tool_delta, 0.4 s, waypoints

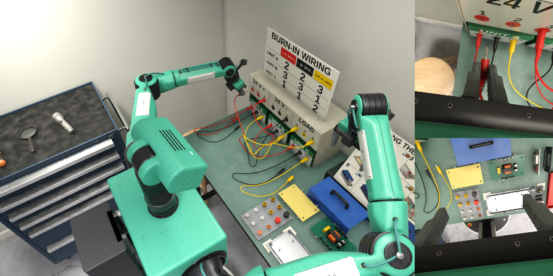R 394 788 601, 0 100 0, 50 0 -86, 110. L 102 1010 1199, 35 91 20, 51 0 -86, 11. Base. Camera 2004, -5 75 66, 100 7 0

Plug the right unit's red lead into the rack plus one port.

R501500501500500500500 L513485529501500500496
